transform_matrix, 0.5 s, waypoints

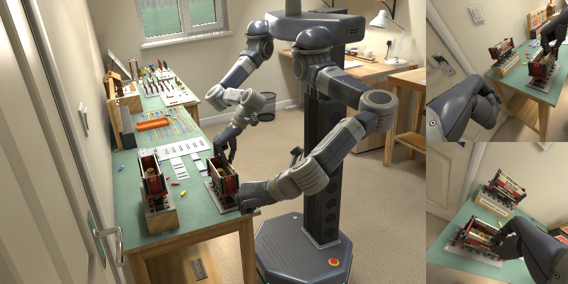R 403 181 139, 2 5 -100, 99 -14 2, 0, tips 15 38 125, 23 50 126, 6 53 126, -11 43 56, -22 41 51. L 432 469 145, 2 -39 -92, -84 49 -23, 0, tips 21 -44 81, 17 -48 125, 6 -44 74, -10 -40 66, -22 -39 60. Base. Camera 692 1175 719, -22 -87 -43, -95 29 -11
right matrix: 0.139 0.990 0.024 0.403 0.989 -0.140 0.047 0.181 0.050 0.017 -0.999 0.139; gripper: 0.000; thumb: 0.015 0.038 0.125; index: 0.023 0.050 0.126; middle: 0.006 0.053 0.126; ring: -0.011 0.043 0.056; little: -0.022 0.041 0.051
left matrix: -0.543 -0.839 0.018 0.432 -0.777 0.495 -0.390 0.469 0.319 -0.226 -0.921 0.145; gripper: 0.000; thumb: 0.021 -0.044 0.081; index: 0.017 -0.048 0.125; middle: 0.006 -0.044 0.074; ring: -0.010 -0.040 0.066; little: -0.022 -0.039 0.060
base: 0.000 0.000 0.000

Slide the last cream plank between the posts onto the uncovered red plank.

right matrix: 0.140 0.990 0.023 0.403 0.989 -0.141 0.046 0.181 0.048 0.017 -0.999 0.158; thumb: 0.018 0.054 0.120; index: 0.022 0.047 0.124; middle: 0.006 0.047 0.124; little: -0.021 0.041 0.052
